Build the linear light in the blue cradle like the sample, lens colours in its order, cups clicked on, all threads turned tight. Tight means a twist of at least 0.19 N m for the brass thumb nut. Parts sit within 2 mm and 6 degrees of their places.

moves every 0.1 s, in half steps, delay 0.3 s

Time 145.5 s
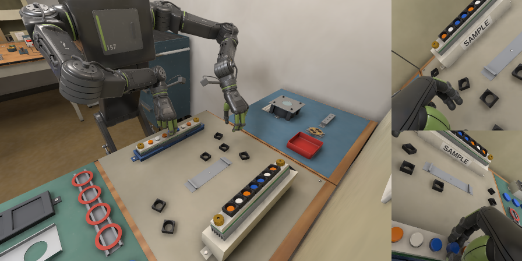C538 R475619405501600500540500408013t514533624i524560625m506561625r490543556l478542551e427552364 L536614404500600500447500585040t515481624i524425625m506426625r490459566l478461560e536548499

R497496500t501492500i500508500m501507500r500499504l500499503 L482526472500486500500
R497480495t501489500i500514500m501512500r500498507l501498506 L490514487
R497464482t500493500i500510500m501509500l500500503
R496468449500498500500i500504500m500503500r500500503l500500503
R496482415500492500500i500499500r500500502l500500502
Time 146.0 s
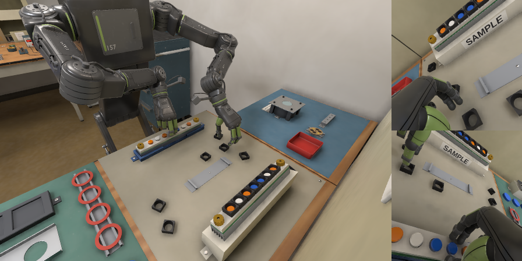C538 R475619404501600500540500408026t515526624i523567625m506568625r490542559l478540553e427552364 L530621392500600501427499569040t515481624i524425625m506426625r490459566l478461560e533556482

R494492395500482500500r500500502
R494496393501472498500
R493498397501466498500r500500502l501500501 L497498500
R493498403498466499500
R495496410498466499500
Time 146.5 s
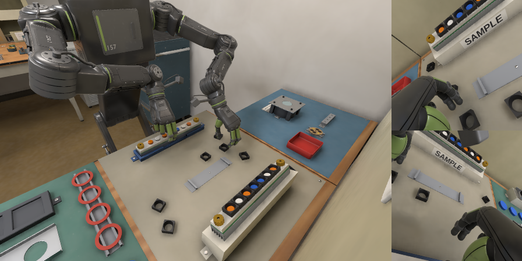C538 R475614388501600500546500411040t515519624i523575625m506575625r490541564l478540558e417543354 L530622392500600500427499569040t515481624i524425625m506426625r490459566l478461560e533557481

R495496410500464500500
R495498410501464498500l500499501
R497498408501464498500
R496498405500464500500
R496498402500466500500
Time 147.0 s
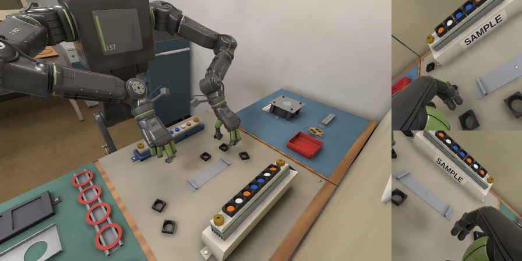C538 R475614361500600500572500431040t515519624i523575625m506575625r490541566l479540559e395533344 L530622392500600500427500569040t515481624i524425625m506426625r490459566l478461560e533557482

R496508402501474498500e490492497
R497518414500484497500e504508498
R497532448498492499500e512520502
R500536482
R500524500
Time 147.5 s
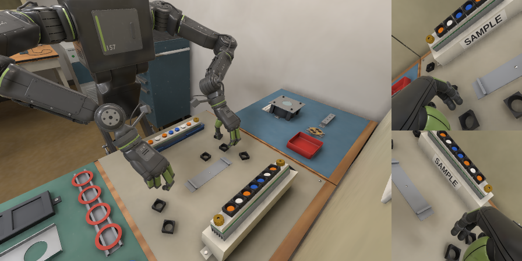C538 R474615335500600502590501455040t515519624i523575625m506575625r490541566l479539560e386527342 L530622392500600500427500569040t515481624i524425625m506426625r490459566l478461560e533557482

R499508504
hold
hold
hold
hold
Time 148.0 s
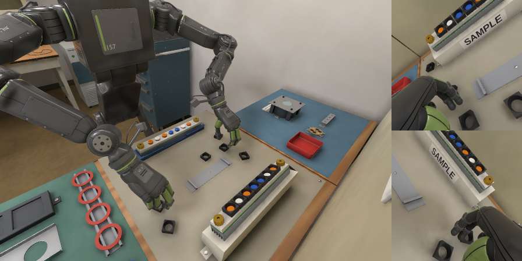C538 R474622327500600501591500459040t515519624i523575625m506575625r490541566l479539560e388532342 L530622392500600501427499569040t515481624i524425625m506426625r490459566l478461560e533557482

R500498503 L502498501
L503498503
R500498503
hold
hold
hold
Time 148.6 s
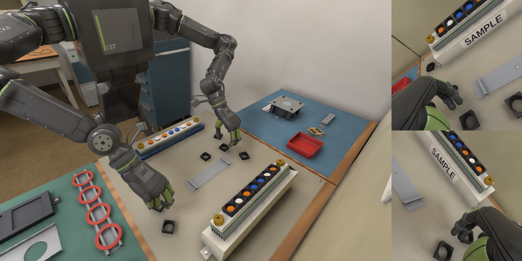C538 R474622328500600501591500459040t515519624i523575625m506575625r490541566l479539560e388532342 L530622392500600501427499569040t515481624i524425625m506426625r490459566l478461560e533557482

L499512502
L499524502498500499500
L499530502
L500528500t500495500i500505500m500505500
L500518500t500489501i500511501m500511501
L499506502i500511500m500511500
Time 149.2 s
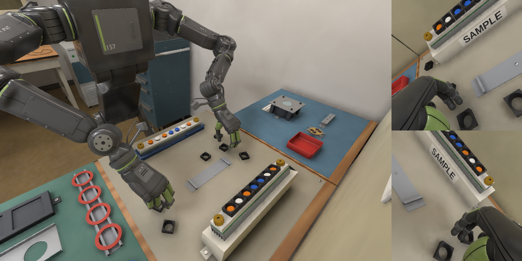C538 R475622328500600501591500459040t515519624i523575625m506575625r490541566l479539560e388532343 L531626392500600500427500569040t515481624i524425625m506426625r490459566l478461560e532558482

Lt500490500i500512500m500512500
L497500503t500494498i499503499m500503498r500500499
Lt502481494i498507497m500507496r500500497l501499498
L497500503t503469488i497512495m499512493
L489486507t503468488i498514495m499514494r500500497l501499497
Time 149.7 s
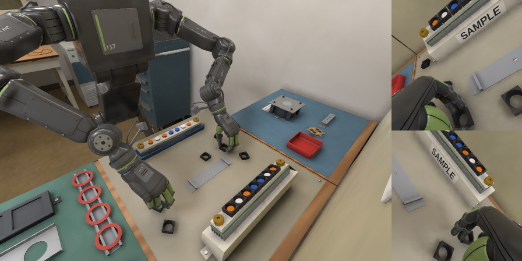C538 R475622328500600501591500459040t515519624i523575625m506575625r490541566l479539560e388532342 L531629392500600500427500569026t515476626i525435626m506435627r490459566l478461560e531560481

L477472515t503469488i498516495m499516494r500500497
L453464528500502500500l501500498
L427466540500504500500i498517495r500500497l500500498e507494514
L416468547500506500500m500516493l500500498e504496511
L413470547500508500500e501502508
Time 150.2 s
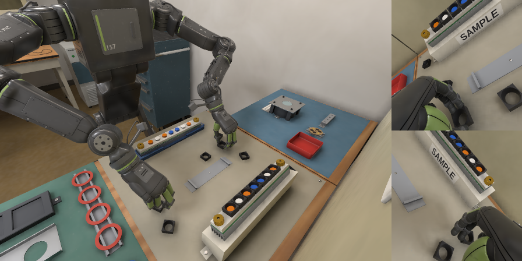C538 R475622328500600501591500459040t515519624i523575625m506575625r490541566l479539560e388532343 L527626394500600500427500569024t515473624i524434625m506434626r490459562l479460556e532560482

L413468547500508500500r500499497l500499498e497504503
L413472547502508501500e495508496
L413470547502508501500e493510489
L417476545503506500500r500499498l500499498
L439490535
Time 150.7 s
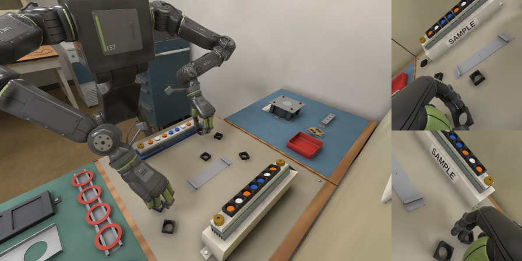C538 R474622328500600501591500459040t515519624i523575625m506575625r490541566l479539560e388532342 L504618406501600499432501573024t515473624i524434626m507434626r490459558l478459553e533559486

L462506520500502500500
L481508510
hold
hold
hold
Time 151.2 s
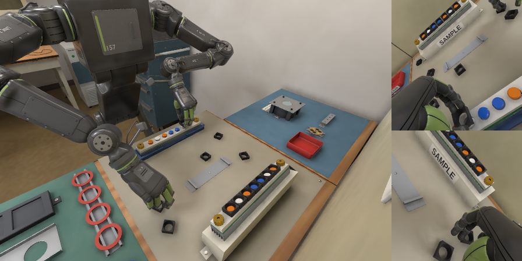C538 R474622328500600501591500459040t515519624i523575625m506575625r490541566l479539560e388532342 L488615414501600500435501576024t515473624i524434626m507434626r490458556l478458551e530564483

R497512503 L500506503
R497524503498500499500 L500514503502498501500
R499532504 L500516503
R500528503t500505500i500494500m500494500 L499514502
R499518502t500512500i500488500m500488500 L499514502
R499506502i500488500m500488500 L499514504498498499500
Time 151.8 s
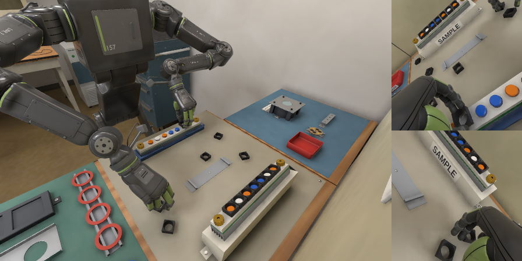C538 R474624328501600501591500459040t515519624i523575625m506575625r490541566l479539560e388534343 L488617414500600501434500576024t515473624i524434626m507434626r490458556l478458551e529565483

Rt500511500i500488500m500488500 L498518506
Rt501510497i499496498m500496497r500500499l500501499 L499524507502496501500t505469488i498515495r500499500
Rt502522492i498492496m499492494r500500497l500500497 L499528507t504469488i498516495
Rt504532487i498488494m499487492l501500497 L499530507503498500500e497506500
Ri498486495r500500497l501500497
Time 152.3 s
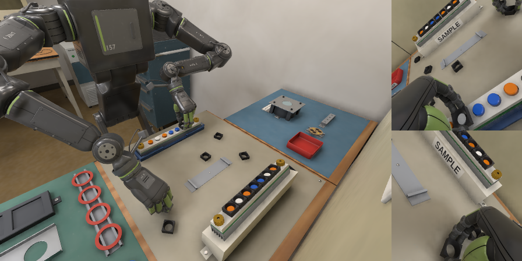C538 R475629328501600501591499459026t515525625i524565627m507566627r490541566l479539560e389537343 L488619414501600499434501575024t515473624i524435625m507434625r490458556l478458551e529567484

Ri498484495m499484494r500500497l501501497 L499528510
Rt503529489
Rr500500497l500500498
Rl500500498
Rr499500497l500500498
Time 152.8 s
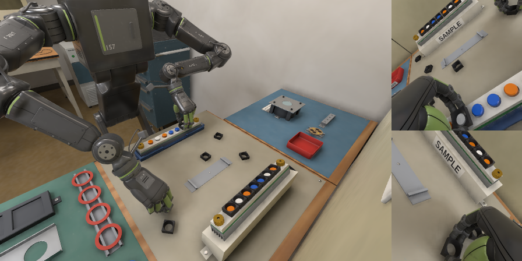C538 R474629328501600501591499459024t515527624i523566625m506566625r491541562l479539556e389538343 L488620414501600498432502574024t514474624i525436625m507435624r490457556l478458551e529567484

hold
Rm500485494r500501498l500501499
R501500498
hold
Rr500501499l500501499
hold
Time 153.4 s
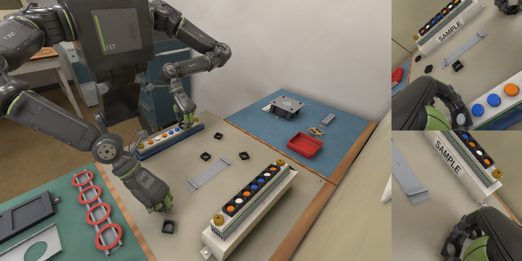C538 R474629328501600501591499459024t515527624i523566625m506566625r490541558l479540552e389538343 L488620414501600498432502574024t514474624i525436625m507435624r490457556l478458551e529567484

L498520509
Rr499501499 L498508509504504501500
L499502510504506501500
R500498503 L499498510
L499496510
L498496509
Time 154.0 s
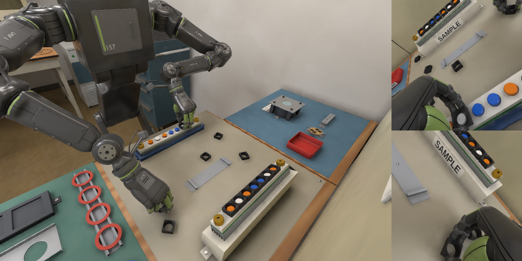C538 R475629328501600501591499459024t515527624i523566625m507566625r490542556l478541551e390537343 L488620414501600499434501575024t515474624i525435625m507435625r490457556l478458551e529566484

R497490503 Lt501484496i498508498m499508498
R497472503 L498496506t500501500i500501500m500501500
R495460522 Lt500503500i500498500m500498500
R488460555 L499494507t500504499i500497499m500497499
R478470581500504500500 L503488505t500508500i500492499m500493499r500501502l500501501
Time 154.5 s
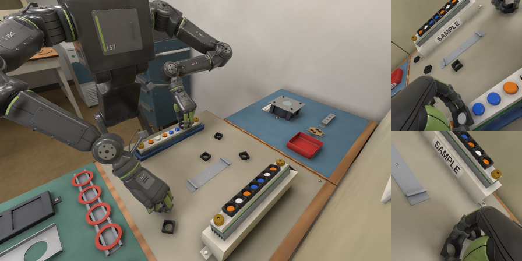C538 R474628327501600501591500459024t515527624i523566625m507566625r490543556l478542551e389537343 L488619415501600500434500575025t516474624i525434626m507434625r490457556l478458551e529566484

R474478593500512500500 L509476502t500506500i499493499m499493499r500502504l500500503
R474482596500520500500 L529474496500498500500t499503500i499495500m499495500r500501503l500501503
R477482593500528500500 L560482491500492500500i499499500m499499500r500501506l501502506
R478484588500532500500e514518502 L581492488500486500500i500501500r500501505e518466531
R478484588500534500500 L591496488500480500500i500501500r500501505l500500503e516468527
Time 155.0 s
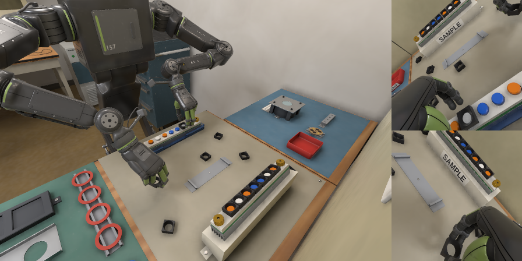C538 R469620345501600500588499453024t515527624i523566625m507566625r490543556l478542551e380536342 L489616416501600500434500575041t516482624i524425625m507425625r490459559l478459553e530565485

R476484590499534502500 L593496487500476500500l500500502e512476523
R474484593500532503500 L590498487500476500500e507482516
R474482596502524501500 L586506489498478499500e505486512
R474484593 L576522491498482499500
R477494577 L553530493500488500500
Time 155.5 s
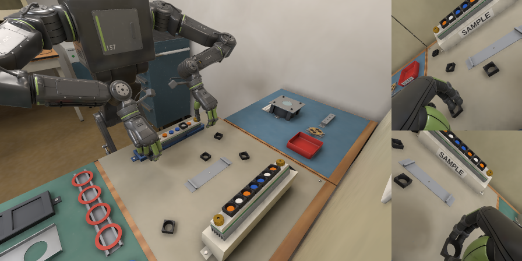C538 R463615369502600499570498429024t515527624i523566625m507566625r490543556l478542551e384542343 L512614412500600501423499563041t515481624i524425625m506425625r490460565l478461559e534557492

R484508550499500502500 L524534497
R492514525 L501526498
R495508509 L496512499
hold
hold
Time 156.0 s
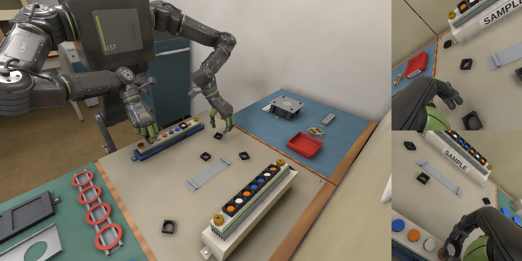C538 R458614388502600499565499424024t515527624i523566625m507566625r490543556l478542551e395549347 L527622410499600501416499554041t515481624i524425625m506425625r490460566l478461559e534556494

hold
hold
R500506500500498500500 L499512502
R502512501500496500500 L499524502498500499500
R502516501t502530488 L499530502
R499516502 L497528500t500495500i500505500m500505500
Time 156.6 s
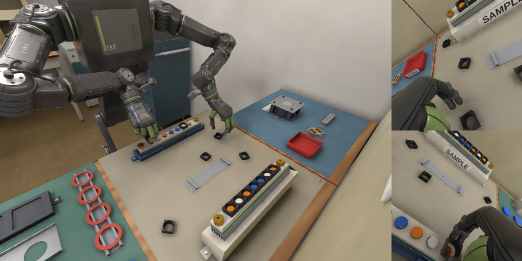C538 R457615388501600500565499424024t515527624i523566625m507566625r490543556l478542551e396550347 L526623410500600501416499554041t515481624i524425625m506425625r490460566l478461559e534557494

R497514500 L497518500t500489500i500511500m500511500
R496512502501502498500 Li500511500m500511500
R494518500502504501500 L499500502t500490500i500512500m500511500
R493524502502504501500 Lt501496499i499502499m500501499
R493528502 Lt502483495i498506497m499505497r500499498l501500498
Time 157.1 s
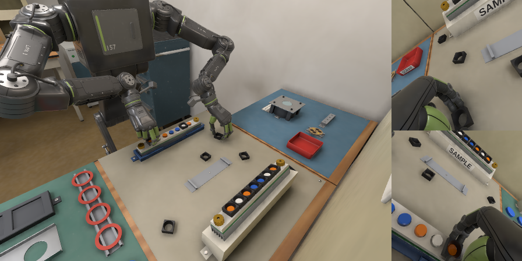C538 R458619388502600500566499425024t514527624i523566625m507566625r490543556l478542551e396552348 L526630410500600500416500554028t515475624i524432625m507432625r490460566l478461559e532561493

R490530502500502503500 Lt503472489i497511495m499510494r500500497
R490530502502502504500 Lt503471489i498514495m499513494l501499497
Lt503471489i498517495m499515494r500500497
Lt503472490r500500497l500500498
Lr500500497l500500498
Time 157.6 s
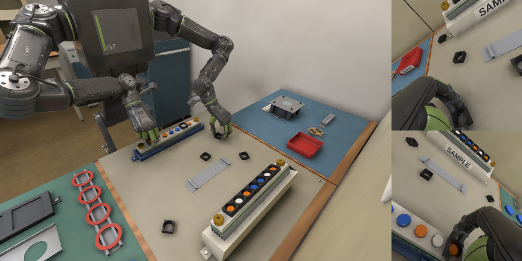C538 R458620388503600499564497423023t513527623i523565625m507566624r490543556l478542551e396553348 L526630411500600500416500554024t515473624i523433625m506433625r490460563l479461557e532561493

Li498516495r500500497l500500498
hold
L498498499t503471489r500499497l500499498
hold
hold
R493514502502498504500 Lr499499499l500499499
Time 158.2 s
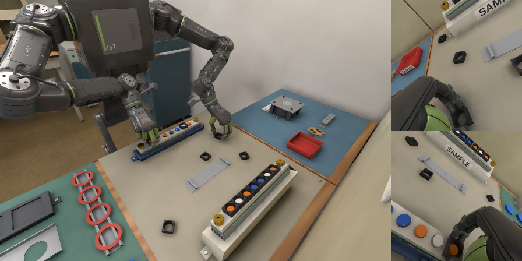C538 R458620388503600499564498423023t513527623i523565625m506566624r490543556l478542551e396553348 L526630410500600500416500554024t515473624i524434625m506434625r491460559l479460554e532561493

R495504503502494504500
R496500505 L498498499
R496496505 Lt502471489m500514495r500498499l500500499
R496496505
R496496505t503523493i499488497m499489496
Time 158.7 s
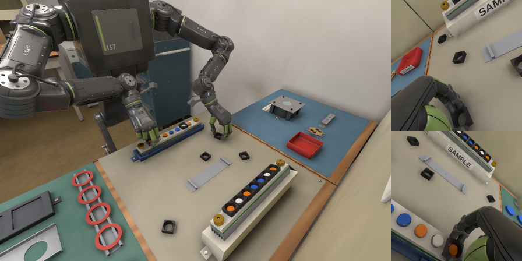C538 R458619388501600500565499424024t513527623i523565625m506566624r490543556l478542551e396552348 L526630410500600500416500554024t515473624i524434625m506434625r490458557l478458552e532561493

Rt501508498i500496499m500496499
R497496503t500499500i500501500m500501500
Rt500497500i500503500m500503500
Rt500495500i500504500m500504500
Rt500493500i500507500m500507500r500499502l500500503
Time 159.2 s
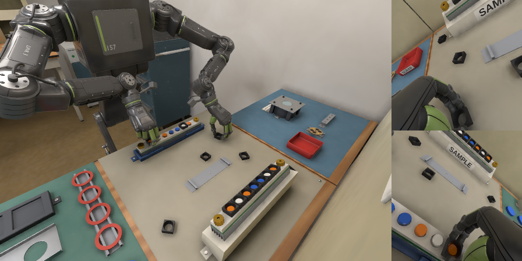C538 R458619389501600500566499425025t514526624i523566625m506566625r490543556l478542551e396552348 L527630410500600500416500554024t514473624i524434625m506434625r490457556l478458551e532561493

Rt501495501r500498506l500499503
Rt501498501i500503500m500503500r500498506l501498506
Rr500500502
R498496499r500499503l500500503
R498492499r500499503l500500502
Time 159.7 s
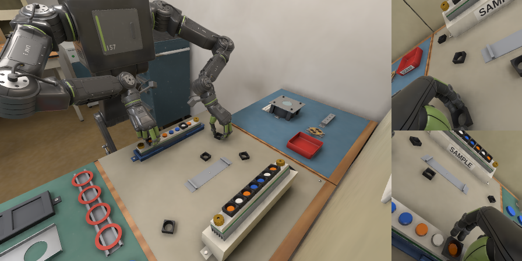C538 R458619389501600500566500425040t514519624i523574625m506574625r490541559l478541553e396552348 L526630410500600500416500554024t514473624i524434625m506434625r490457556l478458551e532561493

R502480491
R507466477r500500502 L497496500
R515468445500508500500l501500501 L497478500
R524478416500516500500 L494456500t504471490m499515494
R530488400500524500500 L478438508500508500500e510472503
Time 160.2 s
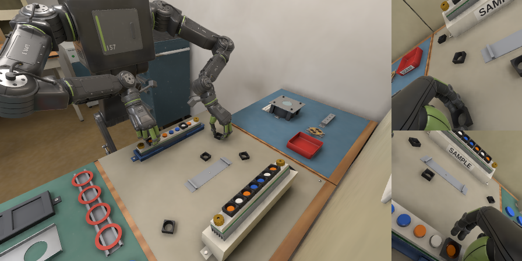C538 R458617388501600500566500425041t515519625i523575625m506575625r490540565l478540559e396550347 L526630410500600500416500554024t514473624i524434625m506434625r490457556l478458551e532561493

R532494397498532499500 L452434517500516500500e512470510
R530498402498536499500 L424450525500524500500e505484507
R529498407498536499500 L403472531501528498500
R528496411498536499500 L395482534500528500500
R528498411498538499500 L398488531502524501500
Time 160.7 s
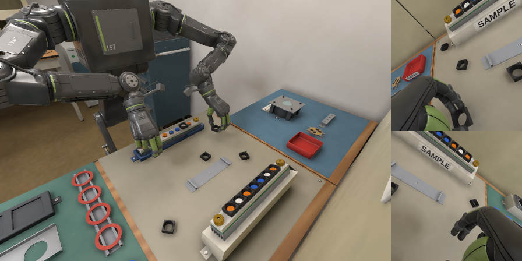C538 R465612366501600500552500414041t515519625i523575625m506575625r490540566l479540559e391543344 L521618411500600500419500559024t514473624i524434625m506434625r490457556l478458551e534556495

R528498411498538499500 L425500523502514501500
R528498408500536500500 L452512514
R530498405498536499500 L478512508
R530500402498534499500 L492504504
R530516405497530500500 Le503494497
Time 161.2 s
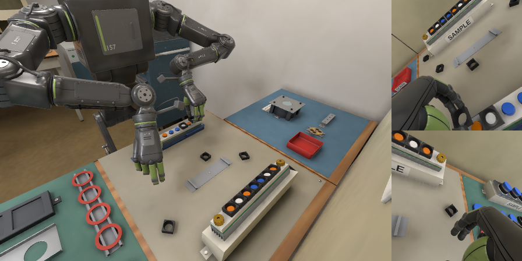C538 R474612341501600500519500402041t515519625i523575625m506575625r490540566l479540559e397543346 L497614419501600500434500575024t514473624i524434625m506434625r490457556l478458551e533560493

R527532415497524500500
R515542445498514499500
R504542477498504499500
R498526493
R497508500
